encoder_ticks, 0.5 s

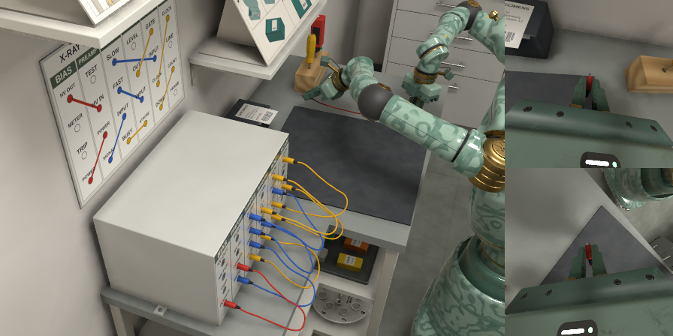R joints 118 34 -92 128 -112 98 -1, 408 -80 912, 5 12 -99, -90 43 0, 12. L joints 118 3 -113 74 -146 75 -111, 729 4 915, 77 6 -63, 7 -100 -1, 12. Torso joints 189. Base. Camera 44 1374 1891, 42 -64 -65, -83 -55 0
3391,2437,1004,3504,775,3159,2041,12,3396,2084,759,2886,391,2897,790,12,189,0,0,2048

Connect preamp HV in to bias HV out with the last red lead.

3539,2347,936,3415,865,3295,1603,0,3529,2165,800,3038,447,2993,742,0,190,0,0,2048
